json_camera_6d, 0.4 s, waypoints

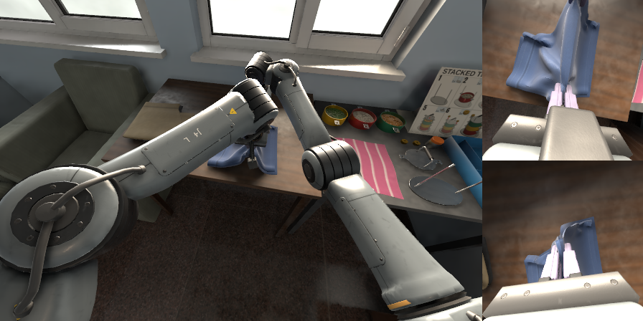R 63 -208 714, 4 31 95, 99 13 -9, 11. L 36 -57 604, 7 16 98, 99 12 -9, 8. Base. Head -18 54. Camera 1382, 0 -59 -81
{"right": {"position": [0.063, -0.208, 0.714], "rotation": [0.147, -0.942, 0.302, 0.988, 0.127, -0.086], "gripper": 0.011}, "left": {"position": [0.036, -0.057, 0.604], "rotation": [0.136, -0.979, 0.154, 0.988, 0.124, -0.088], "gripper": 0.008}, "base": [0.000, 0.000, 0.000], "head": [-0.313, 0.943]}

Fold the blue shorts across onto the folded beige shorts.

{"right": {"position": [0.061, -0.219, 0.692], "rotation": [0.164, -0.941, 0.296, 0.986, 0.144, -0.086], "gripper": 0.006}, "left": {"position": [0.031, -0.069, 0.582], "rotation": [0.152, -0.976, 0.154, 0.986, 0.139, -0.089], "gripper": 0.005}, "base": [0.000, 0.000, 0.000], "head": [-0.313, 0.943]}
